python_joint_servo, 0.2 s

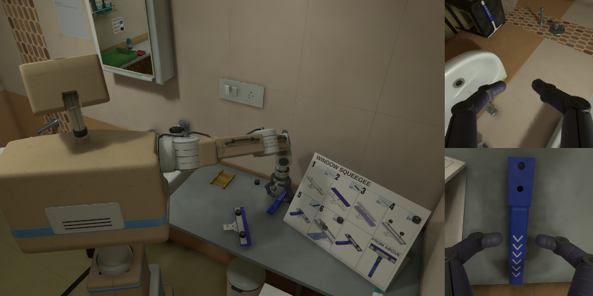R joints 66 69 -106 48 -54 17 27, 276 -664 24, 0 0 -100, 65 76 0, 40, tips 0 -28 130, 0 28 130. L joints 19 46 -37 140 8 -86 -104, 452 286 271, 86 9 -51, 42 46 78, 35, tips 0 26 146, 0 -25 146. Torso joints 606. Base. Camera -799 -300 1076, 82 -9 -57, -11 -99 -1
right.servo_j([1.155, 1.204, -1.846, 0.838, -0.943, 0.303, 0.463])
right.gripper.move(0.040)
right.move_thumb(0.000, -0.028, 0.130)
right.move_index(0.000, 0.028, 0.130)
left.servo_j([0.329, 0.801, -0.650, 2.436, 0.132, -1.493, -1.811])
left.gripper.move(0.035)
left.move_thumb(0.000, 0.026, 0.146)
left.move_index(0.000, -0.025, 0.146)
torso.move(0.606)
base.move(0.000, 0.000, 0.000)

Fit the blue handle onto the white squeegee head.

right.servo_j([1.089, 1.148, -1.853, 0.747, -0.892, 0.363, 0.463])
right.move_thumb(0.000, -0.029, 0.130)
left.move_index(0.000, -0.026, 0.146)
